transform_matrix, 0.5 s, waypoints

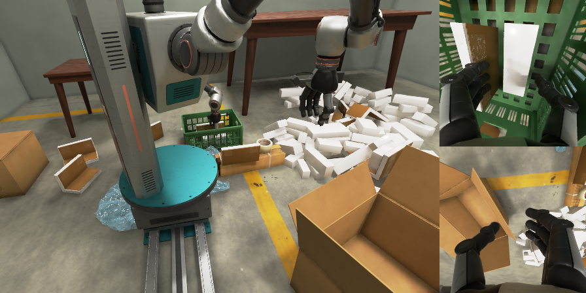R 362 -427 573, 0 0 -100, 40 92 0, 46, tips 0 -33 145, 23 31 147, 0 31 147, -23 31 147. L 496 400 127, 10 25 -96, -37 -89 -27, 80, tips 0 50 145, 23 -48 147, 0 -48 147, -23 -48 147. Base. Camera -242 -807 888, 45 71 -54, 83 -56 -3
right matrix: -0.916 0.402 0.000 0.362 0.402 0.916 0.000 -0.427 0.000 0.000 -1.000 0.573; gripper: 0.046; thumb: 0.000 -0.033 0.145; index: 0.023 0.031 0.147; middle: 0.000 0.031 0.147; ring: -0.023 0.031 0.147
left matrix: 0.924 -0.369 0.100 0.496 -0.382 -0.889 0.251 0.400 -0.004 -0.270 -0.963 0.127; gripper: 0.080; thumb: 0.000 0.050 0.145; index: 0.023 -0.048 0.147; middle: 0.000 -0.048 0.147; ring: -0.023 -0.048 0.147
base: 0.000 0.000 0.000

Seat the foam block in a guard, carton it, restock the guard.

right matrix: -0.916 0.402 0.000 0.362 0.402 0.916 0.000 -0.427 0.000 0.000 -1.000 0.572; gripper: 0.045
left matrix: 0.921 -0.374 0.111 0.501 -0.390 -0.884 0.258 0.406 0.002 -0.281 -0.960 0.056; ring: -0.023 -0.047 0.147
